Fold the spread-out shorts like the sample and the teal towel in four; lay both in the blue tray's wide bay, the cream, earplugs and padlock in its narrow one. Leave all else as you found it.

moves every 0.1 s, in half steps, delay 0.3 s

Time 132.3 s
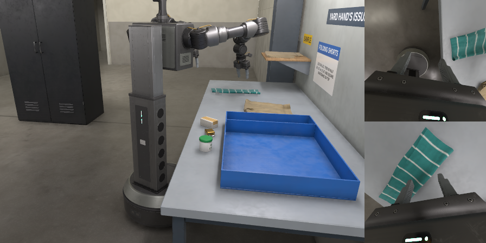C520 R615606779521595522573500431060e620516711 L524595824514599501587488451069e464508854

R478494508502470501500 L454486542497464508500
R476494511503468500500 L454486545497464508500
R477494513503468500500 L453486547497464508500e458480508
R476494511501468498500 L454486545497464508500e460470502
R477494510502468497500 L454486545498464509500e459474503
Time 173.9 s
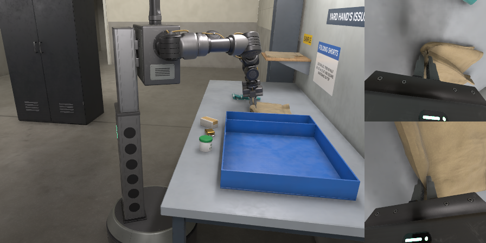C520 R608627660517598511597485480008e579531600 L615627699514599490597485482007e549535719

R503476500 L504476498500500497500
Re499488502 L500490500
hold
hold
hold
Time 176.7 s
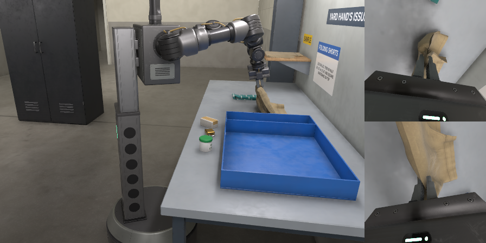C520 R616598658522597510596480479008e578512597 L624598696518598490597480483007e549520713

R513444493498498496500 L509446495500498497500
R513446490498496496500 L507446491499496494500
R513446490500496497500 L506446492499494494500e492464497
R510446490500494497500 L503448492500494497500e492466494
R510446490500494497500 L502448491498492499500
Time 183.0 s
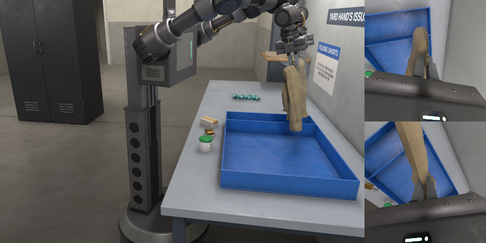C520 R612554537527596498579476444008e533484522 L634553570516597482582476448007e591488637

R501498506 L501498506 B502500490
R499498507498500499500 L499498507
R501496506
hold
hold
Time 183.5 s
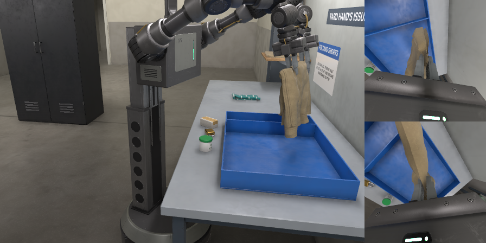C520 R607554527527596496575476439008e527484517 L631553558515597480578476443007e594488629

hold
hold
hold
hold
hold
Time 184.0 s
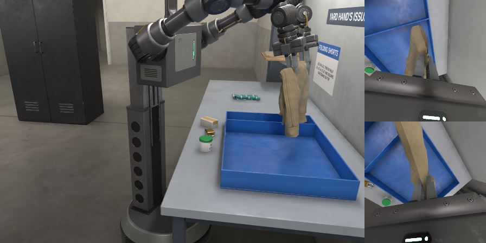C520 R607554527528596496575476439008e527484518 L631553558515597480578476443007e594488629

hold
hold
hold
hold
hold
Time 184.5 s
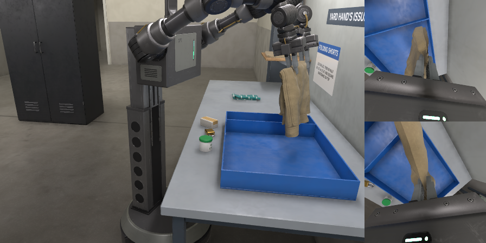C520 R607553527528596496575476439008e527484518 L631553559515597480578476443007e594488629

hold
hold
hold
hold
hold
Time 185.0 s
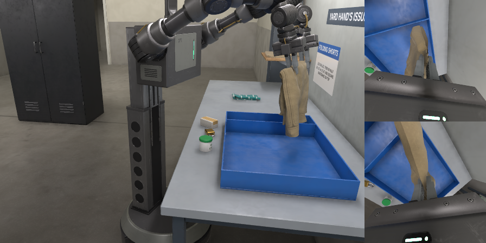C520 R607553527528596496575476439008e527484518 L631553559515597480578476443007e594488629

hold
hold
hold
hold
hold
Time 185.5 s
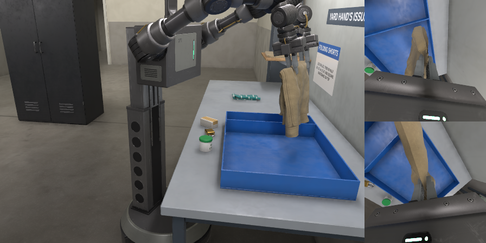C520 R607553527528596496575476439008e527484518 L631553559515597480578476443007e594488629

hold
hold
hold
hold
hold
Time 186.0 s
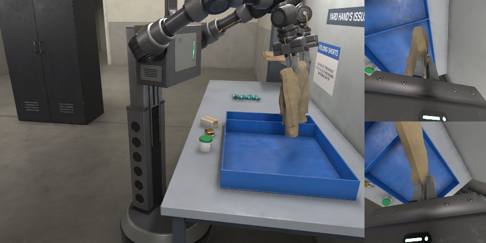C520 R607553527528596496575476439008e527484518 L631553559515597480578476443007e594488629

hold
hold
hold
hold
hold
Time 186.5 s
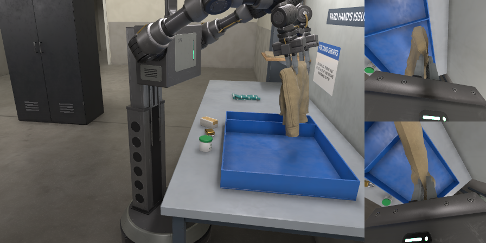C520 R607553527528596496575476439008e527484518 L631553559515597480578476443007e594488629

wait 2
Re494482511
Re491470518
Re488466521
R502498497500498500500e494476518 L498498499500498500500
R511498486500490500500e500492510 L501500493500492500500
R522498472500484500500e508506503 L503500487500484500500e483500479
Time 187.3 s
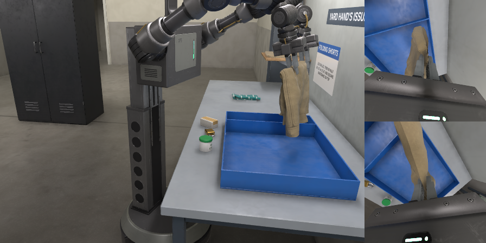C520 R607554527527596496575476439008e526479520 L631553559515597480578476443007e594488629

R530502462501478498500e514518501 L505502481500478500500e478500473
R532504459500476497500e520526501 L505502478500476497500
R535506462500474497500 L503506477500474497500
R537508463498476499500 L505508478500474497500
R537510466498476499500 L506510479498476499500
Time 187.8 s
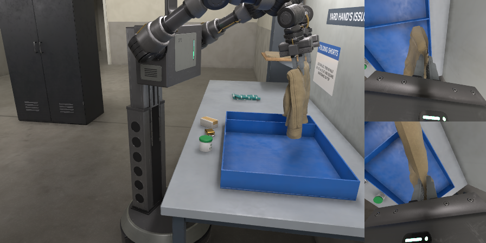C520 R613554521528596500583476450008e528481522 L632554555518597482586476454007e590488624

R536512470498478499500 L509514482498478499500
R534514473500482497500 L511516483498480499500
R530516478500486497500 L511518483500484497500e479528463
R528520481500488497500 L512520484500488497500e482524471
R526526483498490499500 L511524486500490497500e485526473
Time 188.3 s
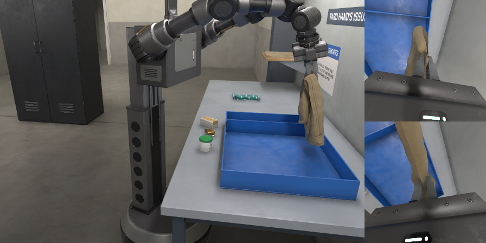C520 R622557512528596505591475468008e536491526 L634557550522596485593474473007e584495613

R524530486498490499500 L510530490500490497500e492530478
R521532489498492499500e529562515 L510534490498492499500e496532479
R517532491500494497500e529564518 L512532494498494499500e498530486
R512532497500496497500 L509530495500496500500e499526489
R510528497 L510528497501496498500
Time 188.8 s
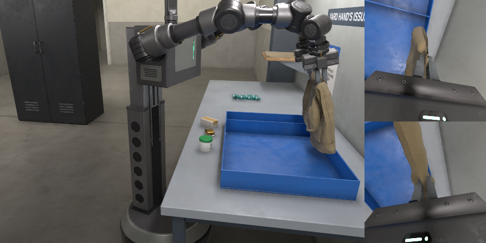C520 R628564508529596507594474476008e543503530 L637564547525596488594473481007e581502607

R505520497 L504522498
R501510498 L501510498498498499500
R500502500
hold
hold
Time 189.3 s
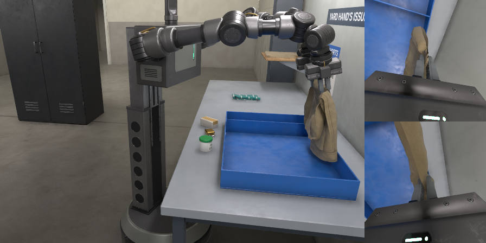C520 R631570507530595508594473478008e546512531 L638570546526596488595472484007e581507605

hold
hold
hold
hold
hold
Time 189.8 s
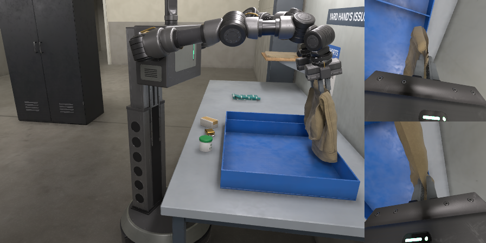C520 R631571507530595508594473478008e546512531 L639570546526596488595472484007e581507605

hold
hold
hold
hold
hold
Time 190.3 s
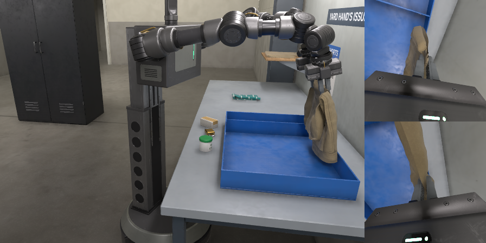C520 R631570507530595508594473478008e546512531 L639570546526596488595472484007e581507605

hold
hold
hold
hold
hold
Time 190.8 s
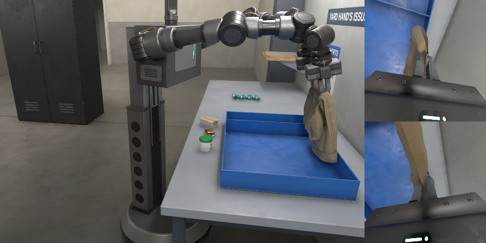C520 R631570507530595508594473478008e546512531 L639570546526596488595472484007e581507605

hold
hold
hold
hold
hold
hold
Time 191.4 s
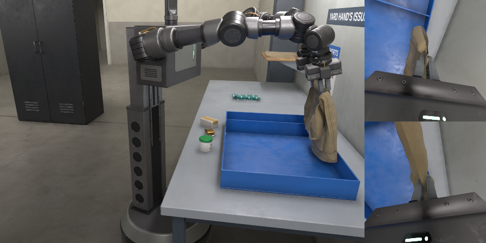C520 R631570507530595508594473478008e546512531 L639570546526596488595472484007e581507605

R500506500500500497500 L499506502
R501514498 L499516502500500497500
R501522498500500497500 L500524500
R503526500498500496500 L500524500498500496500
R500526500 L500526500498500496500
R499526502498500496500 L499526502499498494500
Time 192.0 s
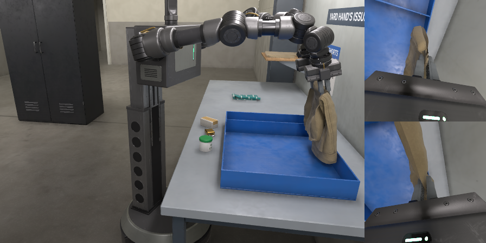C520 R631572507531595508593471478008e546512530 L638572546527596488594471484007e583508606

R499528502 L497530500
R497528500500500497500 L498530499498500496500
R496532499500500497500 L496534499498500496500
R493536502498500496500 L493534502
R488536506 L486534502500500497500
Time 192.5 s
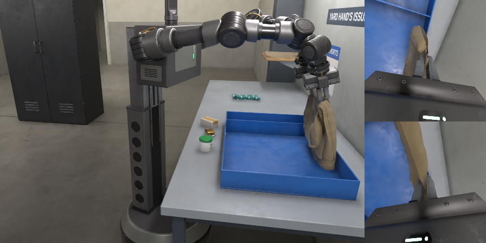C520 R631580507533594507592469478008e544513526 L638580546530595488594469484007e587510609

R479532504500500497500 L482532504
R475524503 L475526506500500497500
R471516505500500497500 L471518508
R465510508 L465510508
R460508509e463492450 L461506510
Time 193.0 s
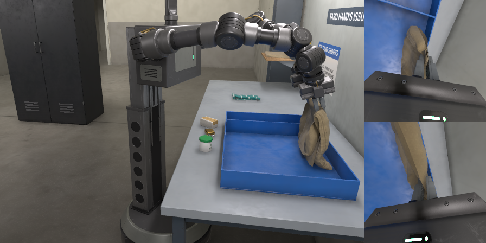C520 R628589508536593506591466477008e540513517 L636588546532594487593466484007e591512612

R454506510 L455506508498500499500
R453504508501500498500 L454506510
R451504510 L451506510
R450506512 L450506512
R450510512498498499500 L450510512501498498500
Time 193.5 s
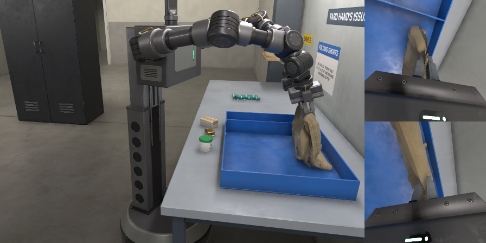C520 R617592509537593505591465477008e531511505 L625591548533593486592465484007e594510616

R453512511 L453512508e495496496
R457514509 L455516508e495496496
R457518506 L458520508
R458522508501500498500 L460524509498500499500
R460526509 L460526509
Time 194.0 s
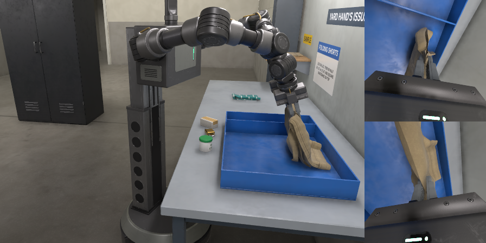C520 R607594512538592505591464478008e522509496 L614594550534593487592464485007e594508616

R461528507 L461528510
R461528507 L461528507501500498500
R463528509498500499500 L464530507
R464530507 L464530507
R464530507 L465530508498500499500
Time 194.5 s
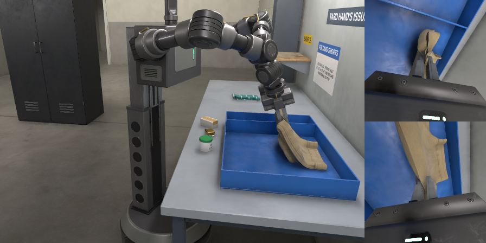C520 R597600514539592506590464478008e516512490 L604600553535593486592463485007e594512615

R465530506 L465528508
R467528507501500498500 L468528508500500497500
R468528508 L469528506
R469528506 L468530505
R469528506498500499500 L468530505
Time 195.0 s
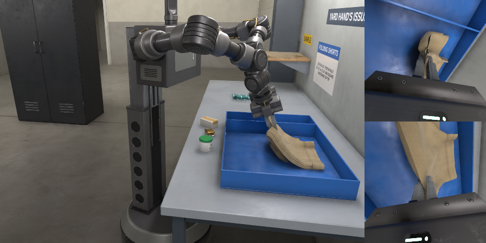C520 R588608515539592505590463478008e511516485 L595608554536592486591463485007e593516612

R471528505 L472528506498498499500e487514484
R472528506 L474528507
R472528506 L472528506500500497500
R475526506500500497500 L475526506
R476526504 L476526504
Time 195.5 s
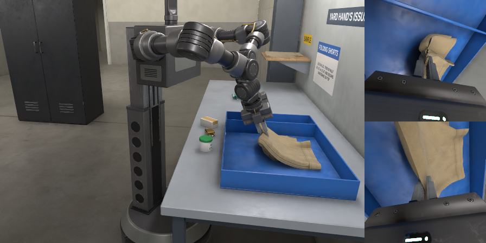C520 R580615517540591505590462477008e508521483 L588615556537592486591461485007e590521609

R478526505 L478526505
R481524505 L479526504
R481524505e495514496 L481522505
R480522502e495512496 L482522504498500499500
R483520502500500497500e494512495 L485520503
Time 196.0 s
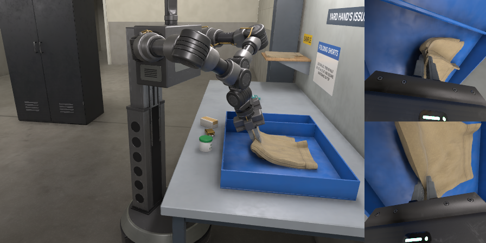C520 R574622518541591505589461477008e505526481 L582622557538592486591460485007e587526606

R485518503 L485520503
R488516503 L488516503501498498500
R490512503 L490512503
R497504500
L502500501498500499500
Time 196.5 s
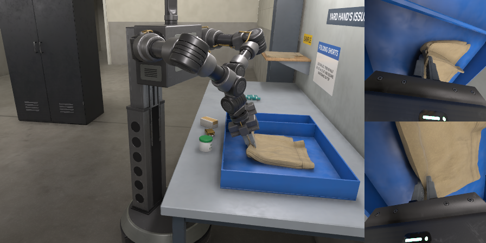C520 R570628519542590505589460477008e503529480 L578628557538591486590460485007e585530603

L502498501
hold
hold
R499500502500500500526 L500500500502500501527
hold
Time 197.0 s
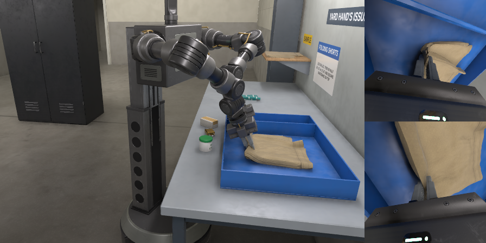C520 R570629519542590505589460477008e503530479 L577629558539591486590459486007e584531603

R499500502500500503500
L499500502499500502500
hold
R497500500500500503500 L497500500500500503500
R492500501501498506500 L490500500502500507500
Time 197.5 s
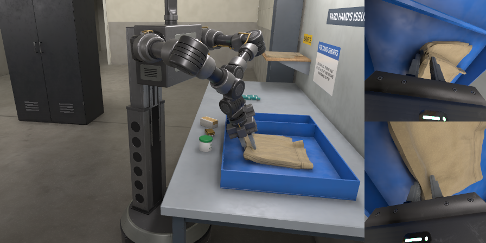C520 R569629519541591505589461477034e504530480 L577629558538591486590460485034e585531603

R483498502503498510500 L483498502501502511500
R479498504503498512500 L479498504502502514500
R478498505503498515500 L478498505502502514500
R479500507502498514500 L479500507503500512500
R479500504502498514500 L478500505504500514500
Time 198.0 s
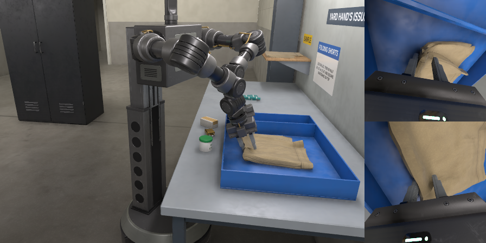C520 R567629519537593506591465477034e504528480 L575628558533593487592465484034e587531605

R478500503502498514500 L479500504503500515500
R478498503503498515500e500500500 L479500504502502514500
R478498505504498514500e500506500 L478500505502502514500
R481496505503498512500e500506500 L478496505503500512500
R490476503501498511500 L488476503504500511500
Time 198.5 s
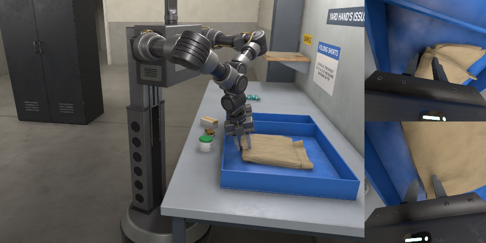C520 R562629520525596508595477479034e506526481 L569628559521597489596477483034e589532607

R497456500501500508500 L497456500503500510500e513466513
R504440501501500506500 L504442501501500508500e512452514
R503442502501498506500 L504440501501500506500
R503444502502498507500 L503442500501502506500
R508440496502500507540 L508440499502502507540
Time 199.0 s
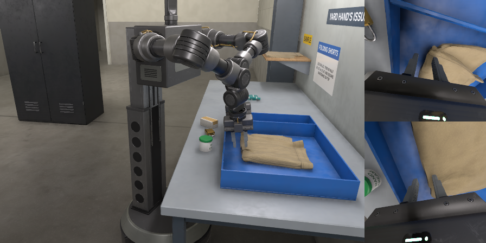C520 R559622520516598511597486479034e506521481 L566622560512599491598487482034e592526610

R524442489503500505540 L528444504506500505540e503442515
R544444484504500501540 L547444509510500500540e497434513
R552446480504500501540 L558444513511500499540e498438516
R553446478506500499540 L561446513511500499540e499450517
R554444477507500501536 L561446513511500499529e490444513
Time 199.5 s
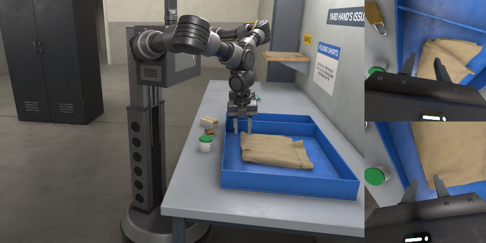C520 R562608519511598513598491480055e506512483 L570608560507600493598492481060e593513614

R556444478506500499500 L561444513512500497500e484442508
R553446478506500499500 L560444512512500497500e483452505
R553446478506498499500 L560444512511498499500e485462503
R553446478506498499500 L560446514513498500500e480462499
R552448480506500499500 L557450512511500499500e471458495
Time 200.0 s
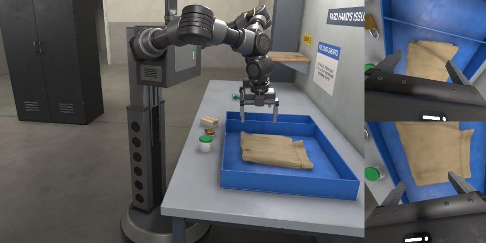C520 R576594514511598518598493479110e511506488 L585594563509600503598492480110e591500617

R533466488 L537466509e478470493
R512488494 Le488486496
L502498501501500498500
hold
hold
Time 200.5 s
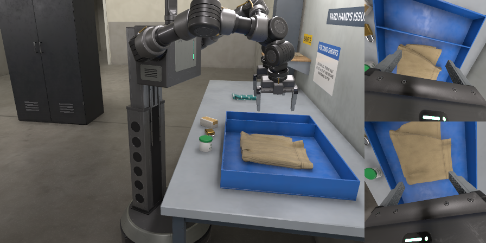C520 R587583510511597523598493479110e517502494 L598583566509599512598493480110e586492617

hold
hold
L500502500
hold
hold
hold
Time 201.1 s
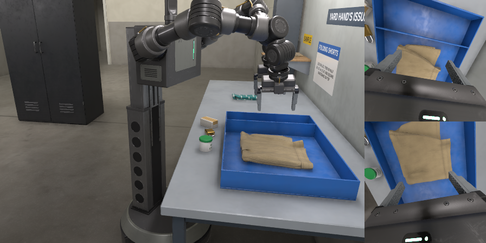C520 R587583509512597522598493479110e517502494 L598583566510599512598493480110e586493616

B499500503
B497500512
B494500526
R501498506 L501498506 B492500540
B489499552
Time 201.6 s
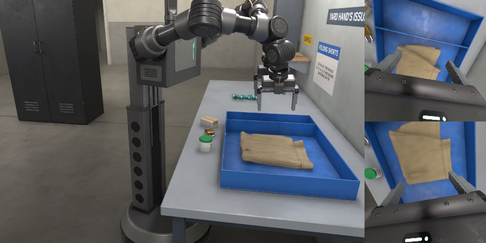C520 R588583511511597523598493481110e518502495 L598583567510599512598493481110e586493618

R502498507 B486499562
R502498504 B484499569
R500498503 L498500503 B484499574
B483499577
B483499577
